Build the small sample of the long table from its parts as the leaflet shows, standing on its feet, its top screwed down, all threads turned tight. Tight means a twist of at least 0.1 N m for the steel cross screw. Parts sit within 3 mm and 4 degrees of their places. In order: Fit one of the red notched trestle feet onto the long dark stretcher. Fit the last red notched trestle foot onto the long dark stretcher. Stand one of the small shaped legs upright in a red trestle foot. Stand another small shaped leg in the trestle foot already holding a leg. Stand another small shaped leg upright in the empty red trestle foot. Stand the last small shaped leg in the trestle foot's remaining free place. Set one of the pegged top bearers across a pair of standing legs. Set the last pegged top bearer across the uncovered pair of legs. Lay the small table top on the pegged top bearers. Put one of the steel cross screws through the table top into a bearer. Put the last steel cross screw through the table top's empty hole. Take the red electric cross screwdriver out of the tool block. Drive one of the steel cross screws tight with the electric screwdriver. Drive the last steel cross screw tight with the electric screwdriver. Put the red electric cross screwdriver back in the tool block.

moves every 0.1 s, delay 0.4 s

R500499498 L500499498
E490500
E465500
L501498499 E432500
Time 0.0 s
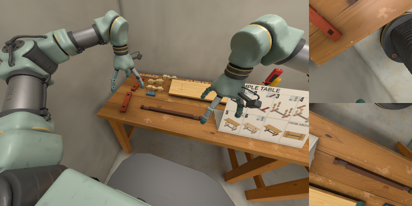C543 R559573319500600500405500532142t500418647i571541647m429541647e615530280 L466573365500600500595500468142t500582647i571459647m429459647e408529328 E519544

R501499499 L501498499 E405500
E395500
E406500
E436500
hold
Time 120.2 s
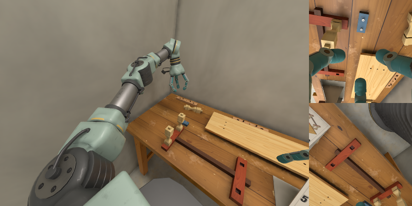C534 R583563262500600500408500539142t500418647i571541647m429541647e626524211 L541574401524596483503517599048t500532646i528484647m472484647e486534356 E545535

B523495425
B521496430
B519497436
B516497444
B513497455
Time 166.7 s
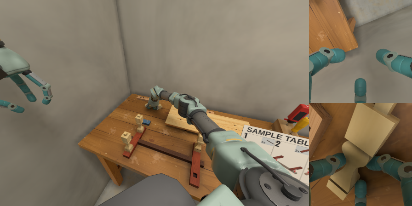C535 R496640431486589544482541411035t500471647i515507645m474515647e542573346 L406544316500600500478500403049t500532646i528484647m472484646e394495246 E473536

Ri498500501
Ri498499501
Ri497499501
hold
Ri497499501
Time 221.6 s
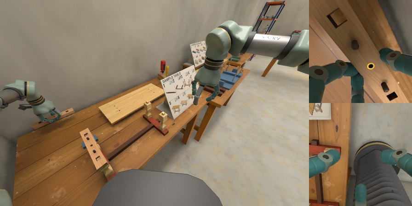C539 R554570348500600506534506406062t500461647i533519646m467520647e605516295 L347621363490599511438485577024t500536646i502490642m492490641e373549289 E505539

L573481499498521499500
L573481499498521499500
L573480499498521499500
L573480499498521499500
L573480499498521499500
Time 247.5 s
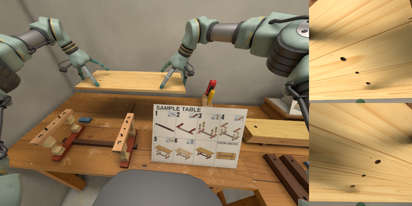C539 R520561378469593519405468503142t500415645i571540647m429541647e575508305 L418561385533593514406532512142t500585645i571459647m429459647e398522307 E505539

Rt500536508
hold
Rt500536508
Rt500536508 Li500501500 B499500500
Lt500464507 B497501500
R489495494501498502500 B496502500
R488495494 B496502500
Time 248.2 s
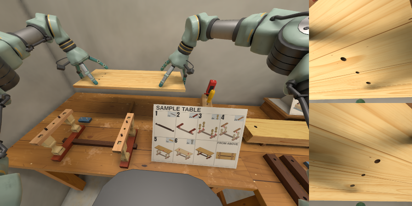C539 R520561378469593519406467503142t500413644i571541647m429541647e575508305 L418561385533593514406532512142t500585645i571459647m429459647e399522307 E505539

B495502500
B494502500
Ri501499500 Lt500465507 B493502500
B493503500
B492503500
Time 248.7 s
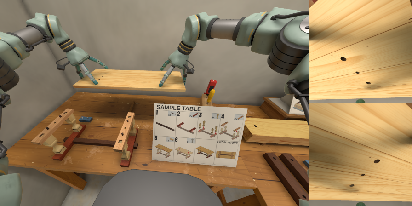C539 R520560378469593520405468503142t500413644i571542647m429541647e575508304 L418561385533593514406532512142t500585645i571459647m429459647e398522307 E505539

Ri500499500 B492503500
Rt500536508 B491503500
R489496495 Lt500465508 B491504500
Lt500466508 B490504501
Li499500500 B490504501
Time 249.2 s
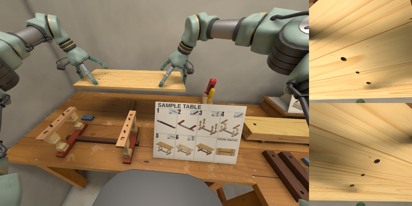C539 R520560378469593519405468503142t500413644i571541646m429541647e575508305 L418561385533593514406532512142t500585645i571459647m429459647e399522307 E505539

Lt500465508 B490504500
B490504500
B490504500
Lt500463508 B490504500
B490504500
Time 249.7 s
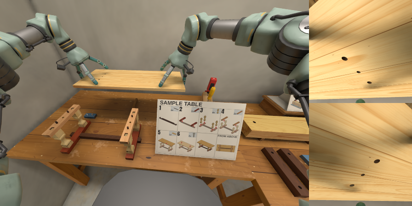C539 R520560378469593519405467503142t500413644i571541646m429541647e575508305 L419561385534593514406532512142t500587645i571459646m429459647e399522307 E505539

B490503500
Ri500499501 B491503500
Rt500535509 Lt500463508 B492503500
B492503500
Ri499498500 B492503500
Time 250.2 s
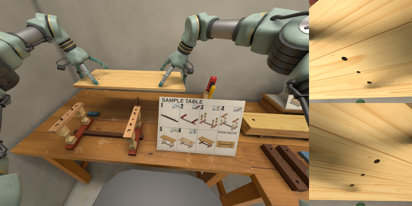C539 R520560378469593519406467503142t500413644i571541646m429541647e575508305 L419561385534593514406532512142t500587645i571459646m429459647e399522307 E505539

Lt500462508i500500501 B493503500
B494502500
Rt500537508 B495502500
Li500501500 B496502500
Rt500538508i500499500 B497501500
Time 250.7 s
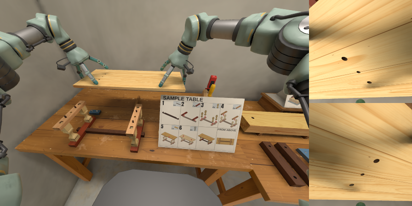C539 R520560378468593519406467503142t500412644i571541647m429541647e575508305 L419561385533593514406532512142t500587645i571459646m429459647e399522307 E505539

hold
Rt500537508i500499501 B499501500
Rt500537508
Ri499499501 Lt500461508 B498501500
Li499501500 B497501501
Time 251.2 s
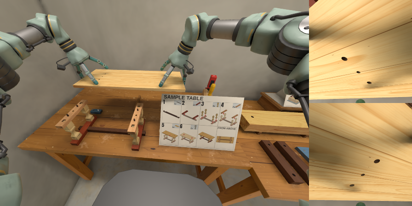C539 R520560378469593519406467503142t500413645i571541646m429541647e575508305 L419561385533593514406532512142t500587645i571459647m429459647e399522307 E505539

B495501500
B494502500
Li500501500 B492503500
Ri499500500 B491504500
B491504500
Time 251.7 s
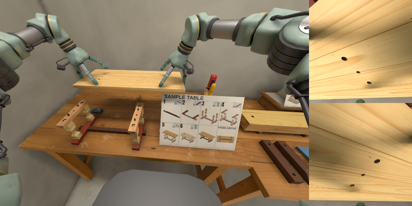C539 R520561378469593519406467503142t500413645i571541647m429541647e575508305 L418561385533593514406532512142t500587645i571459646m429459647e398522307 E505539

B491503500
Rt500538508 B491503500
Ri500499500 Lt500460508 B492503500
B493503500
Lt500460507 B494502501
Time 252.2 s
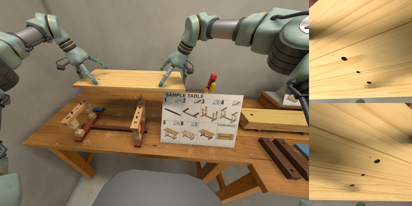C539 R520560378469593519405468503142t500413645i571541647m429541647e575508305 L418561385533593514406532512142t500587645i571459646m429459647e399522308 E505539

Li500502501 B496502501
B498501500
hold
hold
hold
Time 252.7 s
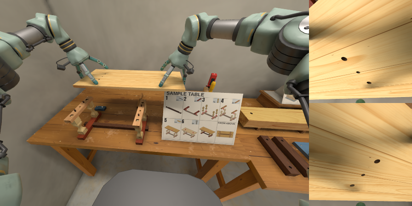C539 R520560378469593519405468503142t500413645i571541646m429541647e575508305 L418561385533593514406532512142t500586645i571459646m429459647e399522307 E505539

Lt500462507
hold
Lt500463508
Rt500539508
hold
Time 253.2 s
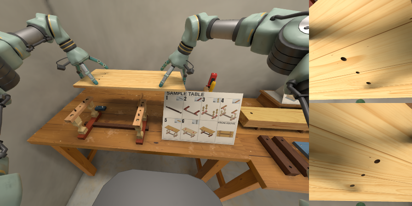C539 R520561378469593519405468503142t500413645i571541646m429541647e575508304 L418561385533593514406532512142t500586645i571459647m429459647e398522307 E505539

Lt500463508
Li499501500
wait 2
E508500
Li499500501 E532501
Ri499500501 E563502
Lt500463508 E587504
E593504
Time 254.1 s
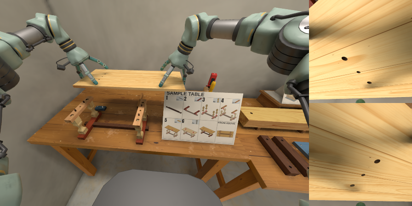C539 R520560378469593519405468503142t500414645i571541646m429541647e575508304 L419561385533593514406532512142t500587645i571460646m429459647e399522307 E505539

Li499500500 E577503
Ri499499500
hold
Rt500539507
hold
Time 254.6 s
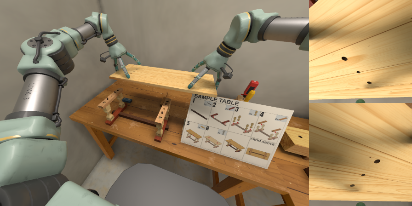C540 R576560359479593530414468539142t500414645i571541647m429541647e598507270 L486560405536593500418532548142t500587645i571459647m429459647e437521341 E528540

hold
Rt500539507
Rt500538507
R486496501 L511494489
R483496500i500498500 L507495489
R476496498t500537507 L500494487
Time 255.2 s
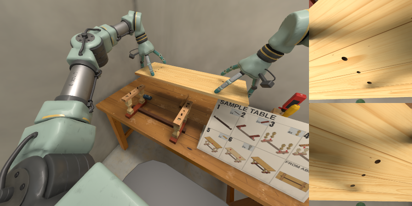C540 R586560353481593532417468546142t500415645i571541647m429541647e601507262 L499560406536593497422532554142t500587644i571459647m429459647e445521345 E532540

R465496496 L490494485
R454496494t500536508 L479494483
R444495492i500499501 L468494481
R438495491 L462494480
R435495490t500537508 L458494480498503497500
R434495490502499502500t500537508 L457494480
R434496490 L457494480t500464508
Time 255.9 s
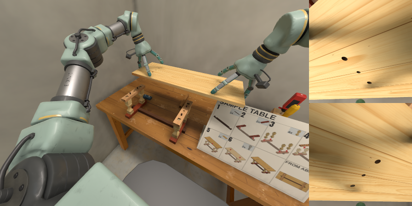C540 R576560351481593531417468546142t500413645i571541646m429541647e599504261 L490560404536593497422532554142t500587644i571459647m429459647e436522344 E532540

R436497490 L459495480i501500500
R441500491 L464498481
R449505493 L472504483
R461512495 L483511485
R472519497i499500500 L493517487
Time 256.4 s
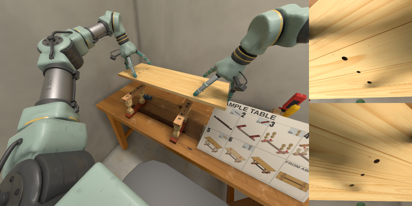C540 R557560347481593531418467547142t500413644i572541647m429541647e593499262 L471560400537593497422532554142t500587644i571459647m429459647e420523338 E532540

R481525500 L502523489t500462509i499500500
R486529501 L507527490i499501500
R489531502 L510529491499502498500
R490530502 L510529491
R490527502 L510526491
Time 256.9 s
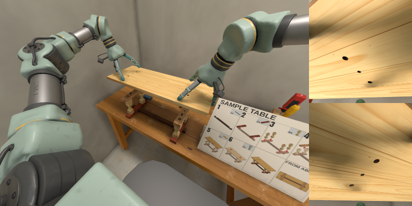C540 R544566344481593531418468547142t500413644i571541647m429541647e590499265 L458566398537593497422532554142t500588644i572459647m429459647e411528335 E532540

R490522502i499499500 L510521491t500461509
R490515501 L511514492
R491508502 L511507492
R491502502 Lt500461509
hold
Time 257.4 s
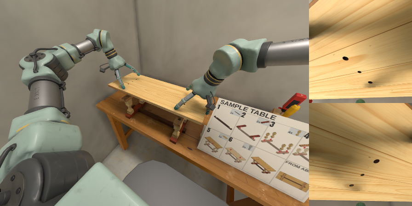C540 R543579344481593531418468547142t500413644i571541647m429541647e591504268 L457579397536593497422532554142t500589644i571459646m429459647e407535335 E532540

Lt500460509
Ri499499501
hold
L511495492
R491497502 L511496492
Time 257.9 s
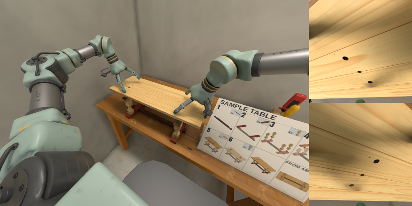C540 R543583344481593531418467547142t500413644i571541647m429541647e591505269 L457583397536593497422532554142t500589644i571459646m429459647e407536335 E532540

R491498502503499501500 L512498491499502497500i499501501
R491502501 L512501491500502497500t500459509
R491505501504499500500 L513504491501502496500
R491505501505499500500 L512504491501502496500
R491503501 L512503491501503496500
R491500502
hold
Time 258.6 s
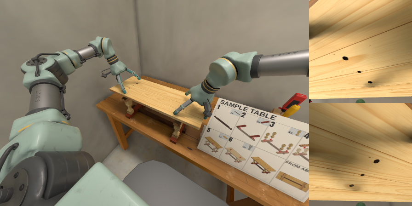C540 R543585343481593532418468547142t500413644i571541647m429541647e591505269 L458585397537593498423532555142t500588644i571459647m429459647e406537334 E532540

Lt500458508
Li500502500
hold
hold
hold
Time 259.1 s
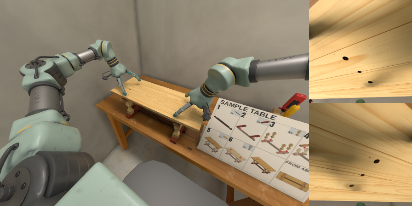C540 R543587343483593533418468547142t500412644i571541647m429541647e591505269 L458587397538593499424532556142t500588644i571459647m429459647e404539334 E532540

R491495503 L512496492
R491496504t500538508 L512497492t500460508
R491497504 L512497492498502498500
R491498504 L511497492
L511497492
R490498503 L511498491t500461508
R490498503 L512498491499502497500
R490498503
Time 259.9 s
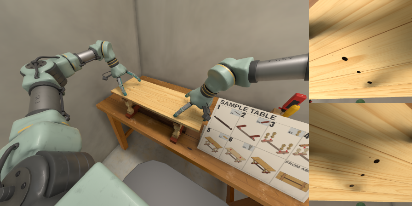C540 R543588343483593533418468547142t500413644i571541647m429541647e591505269 L458588397537593499423532556142t500587644i571459646m429459647e405539334 E532540

R490498503i500500501 L512498492
R490499503 L512498492
R490499503 L512499492t500462508i499500501
R490499503i499499500 L511499492
L511498491
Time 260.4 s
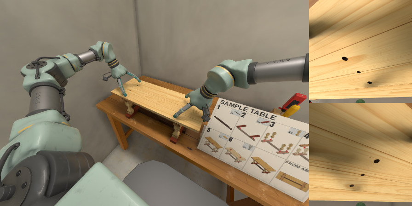C540 R543589343483593533418468547142t500412644i571541647m429541647e591506270 L458589397538593499423532556142t500587644i571460646m429459647e404540334 E532540

hold
Ri500500499
Lt500463508
hold
hold
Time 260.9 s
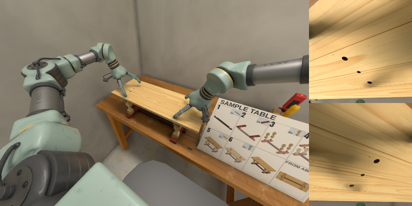C540 R543591343483593533418468547142t500412644i571541647m429541647e591506270 L458590397538593499423532556142t500587644i571459647m429459647e404540334 E532540

R490496503 L512495492i499500500
R490497503 L512496492
R490499503i500500501 L512498492t500464509
R490500503 L512500492i500500499
R490500503 L511500492
R491499502
R494498500i499499500 L507498494t500462509
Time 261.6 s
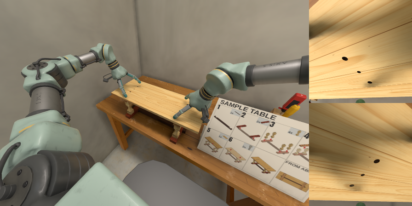C540 R543591343483593533418468547142t500413644i571542646m429541647e591507270 L458591397538593499423532556142t500588644i571459647m429459647e404540334 E532540

R498498498 L503498497
R502497496 L499497499t500462509i501501501
R504497495t500535508i500497501 L497497501t500463508
R505497495t500531506 L497497501
R504497495t500527505 L498497501
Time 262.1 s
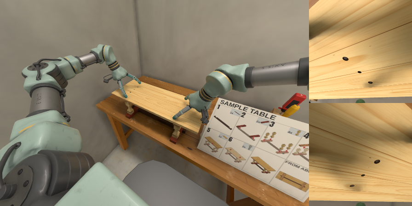C540 R544592343482593534417468546142t500416646i571543646m429541647e591507270 L457592398538593499424532556142t500585645i571458646m429459647e404541334 E532540

R504497495t500523504i499497501 L498497500t500475504i499502501
R504497495t500519503 L499497500t500479503i498502501
R504497495t500515503 L499496500t500483503
R503497496501499500500t500510502i498496501 L499496499t500488502
R503496496t500506501 L498496499t500492502i498502501
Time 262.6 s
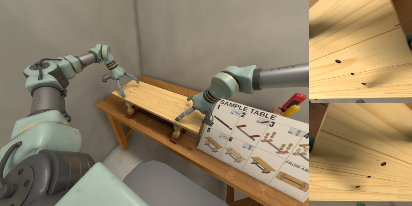C540 R547592341481592534418466546141t500430650i572542646m429541647e595507268 L454592400539592498424533556141t500570650i572458646m429459647e405541335 E532540

R503496496t500502500 L498496500t500496501
R504496496t500499499 L498495500t500499500i499502500
R504496496t500495498 L498495500t500504499
R505497496t500492498i500501500 L497495500t500507498i501500500
R504497496t500488497i501502499 L497496500t500510497i502498499
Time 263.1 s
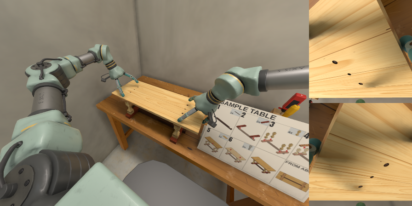C540 R548592340481592535417466545137t500434651i571540647m429541647e596507266 L453592401540592497425534556137t500566652i570459647m429459647e406541335 E532540

R503497497t500489497i501503499 L497496500t500511497
R502496497 L498496500t500509497
R501492498 L499492499
R501488498 L500487498
R501480498 L500480498
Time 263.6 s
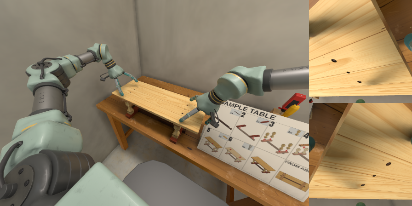C540 R550591339481592535417466544142t500420647i571540647m429541647e597506266 L452591402540592497425534557142t500578648i571459646m429459647e406541336 E532540

R501475498 L500474498t500501500
R501473498 L500472498
R500475498 L500474498
R500480498 L500480499e509488503
R500486498 L500486499
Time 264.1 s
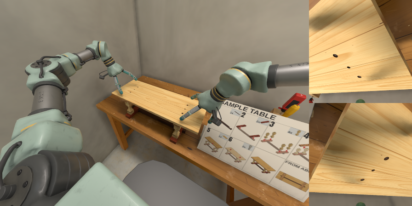C540 R550585339481592535417466544142t500418647i571541646m429541647e598504264 L451585402540592497425534557142t500582647i571459646m429459647e407538336 E532540

hold
L501495498
hold
hold
hold
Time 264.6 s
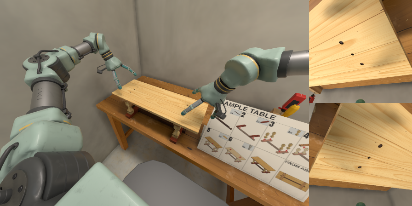C540 R550579339481592535417466545142t500418647i571541646m429541647e597501261 L451579402540592497425534557142t500582647i571459646m429459647e409534336 E532540

hold
L500498498
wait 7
R500489498
R500481498
R501476497
R501479496
R500484497
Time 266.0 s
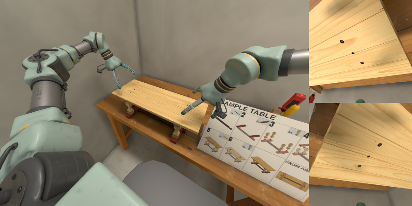C540 R550578339481592535417466545142t500418647i571541646m429541647e597501261 L451578402540592497425534557142t500582647i571459646m429459647e409534336 E532540

R499487499
R499492500
R499495500
hold
hold
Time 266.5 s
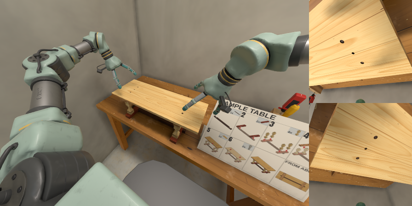C540 R550570339481592535417466545142t500418647i571541646m429541647e597498259 L451578402540592497425534557142t500582647i571459646m429459647e409534336 E532540

hold
L505498497501503501500t500491500i492505500m507504500
L511499496503507502500t500488500i489506500m510506500
L527499494507518504500t500489500i490506500m509506500
L542500492511528506500t500492500i490506500m509505500
L554500491514535508500t500494500i490506500m509505500
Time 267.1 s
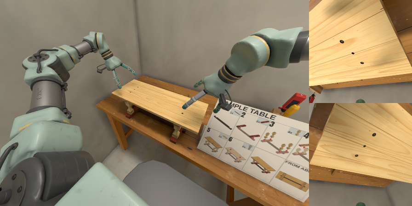C540 R550570339481592535417466544142t500418647i571541646m429541647e596498259 L451578402540592497425534557142t500580647i569460647m431460647e409534336 E532540

L560501490515538509500t500495500i490506500m509505500
L561501490515539509500t500495500i490506500m509505500
L560501490515539509500t500493500i490506500m509505500
L562501490513537509500t500492500i490506500m509505500
L564501490511535509500t500492500i490506497m509506500
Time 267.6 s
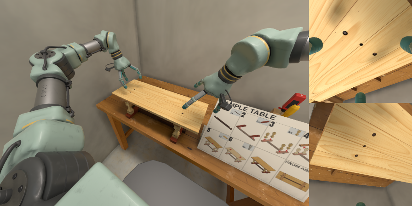C540 R550570339481592535417466544142t500418647i571541646m429541647e596498259 L467579400531595497449519584108t500565647i552470647m447469647e415531339 E532540

L568502490507532510500t500492499i490506492m510506496
L572502489503529511500t500492499i489506488m510506492
L575503489499526511500t500492499i489506489m510506488
L576502489497523511500t500488494i490506493m510506489
L571502489497521511500t500488491i491505497m510505493
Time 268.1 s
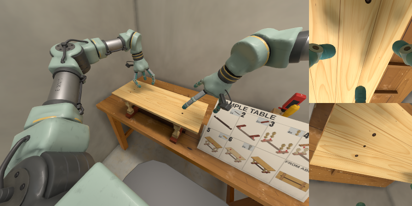C540 R550570339481592535417466544142t500418647i571541646m429541647e596498259 L495580396516599501501499600074t500552647i534481641m463479645e432527345 E532540

L563501490497518510500t500489489i495503499m510505497
L548501491498514507500t500488491i496502500m505503499
L533500493499509505500t500490495i496502500m504503500
L518499495t500493498m504502500
L508499497500502501500t500495500
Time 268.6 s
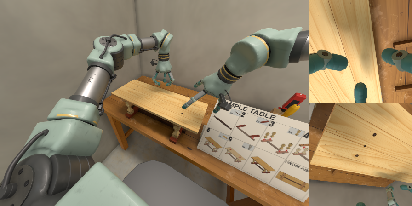C540 R549570339481592535417466545142t500418647i571541646m429541647e596498259 L520582393501600495529504596043t500536637i521488632m477486633e467524347 E532540

Lt500496500
Lm500501500
Lt500496498i497502498m503502498
Lt500497500i499500500m500501500
Lt500497499i496502498m504502498
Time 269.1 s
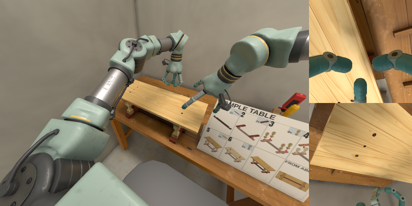C540 R549570339481592535417466544142t500418647i571541646m429541647e595498259 L528582392496600494536507593028t500524633i518490632m482489632e481526345 E532540

Lt500499501i501499501m499499501
L499499496m499499501
hold
hold
hold
hold
